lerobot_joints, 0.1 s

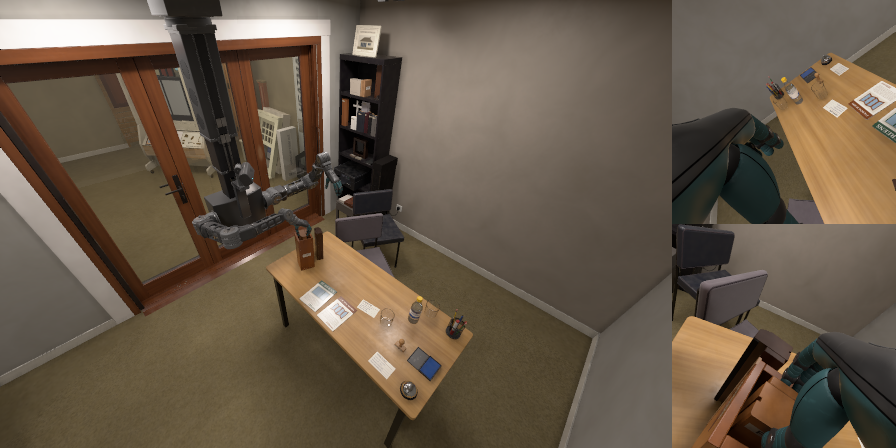R joints 103 -3 -93 94 -96 53 -146, 366 255 305, -1 0 -100, 34 94 0, 43, tips 15 16 124, 21 74 125, 4 74 126, -12 67 122. L joints -6 87 58 105 92 -105 13, 375 514 536, 0 0 -100, -100 0 0, 96, tips 15 12 123, 21 -106 124, 4 -106 125, -13 -107 122. Torso joints 406. Base. Camera 1522 -529 1465, -57 54 -62, 68 73 1
{"right_j1.pos": 103.3, "right_j2.pos": -3.1, "right_j3.pos": -93.2, "right_j4.pos": 94.0, "right_j5.pos": -96.1, "right_j6.pos": 52.8, "right_j7.pos": -146.4, "right_grip.pos": 45, "right_thumb_x.pos": 15.1, "right_thumb_y.pos": 16.0, "right_thumb_z.pos": 124.5, "right_index_x.pos": 20.7, "right_index_y.pos": 74.3, "right_index_z.pos": 125.4, "right_middle_x.pos": 3.5, "right_middle_y.pos": 74.3, "right_middle_z.pos": 125.5, "right_ring_x.pos": -12.3, "right_ring_y.pos": 66.6, "right_ring_z.pos": 121.7, "left_j1.pos": -5.7, "left_j2.pos": 86.5, "left_j3.pos": 57.8, "left_j4.pos": 105.2, "left_j5.pos": 91.5, "left_j6.pos": -105.2, "left_j7.pos": 12.7, "left_grip.pos": 100, "left_thumb_x.pos": 15.0, "left_thumb_y.pos": 12.0, "left_thumb_z.pos": 123.1, "left_index_x.pos": 21.1, "left_index_y.pos": -105.6, "left_index_z.pos": 124.2, "left_middle_x.pos": 4.0, "left_middle_y.pos": -106.2, "left_middle_z.pos": 125.3, "left_ring_x.pos": -12.6, "left_ring_y.pos": -106.9, "left_ring_z.pos": 121.5, "t1.pos": 405.9, "forward.pos": 0.0, "left.pos": 0.0, "turn_left.pos": 0.0}

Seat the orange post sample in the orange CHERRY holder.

{"right_j1.pos": 103.0, "right_j2.pos": -3.2, "right_j3.pos": -93.6, "right_j4.pos": 94.0, "right_j5.pos": -96.5, "right_j6.pos": 52.5, "right_j7.pos": -146.2, "right_grip.pos": 30, "right_thumb_x.pos": 19.3, "right_thumb_y.pos": 61.1, "right_thumb_z.pos": 107.5, "right_index_x.pos": 20.1, "right_index_y.pos": 44.3, "right_index_z.pos": 115.5, "right_middle_x.pos": 4.3, "right_middle_y.pos": 55.6, "right_middle_z.pos": 118.7, "right_ring_x.pos": -12.3, "right_ring_y.pos": 66.6, "right_ring_z.pos": 121.7, "left_j1.pos": -5.7, "left_j2.pos": 86.5, "left_j3.pos": 57.8, "left_j4.pos": 105.2, "left_j5.pos": 91.5, "left_j6.pos": -105.2, "left_j7.pos": 12.6, "left_grip.pos": 100, "left_thumb_x.pos": 15.0, "left_thumb_y.pos": 12.0, "left_thumb_z.pos": 123.1, "left_index_x.pos": 21.1, "left_index_y.pos": -105.6, "left_index_z.pos": 124.2, "left_middle_x.pos": 4.0, "left_middle_y.pos": -106.2, "left_middle_z.pos": 125.3, "left_ring_x.pos": -12.6, "left_ring_y.pos": -106.9, "left_ring_z.pos": 121.5, "t1.pos": 406.1, "forward.pos": 0.0, "left.pos": 0.0, "turn_left.pos": 0.0}
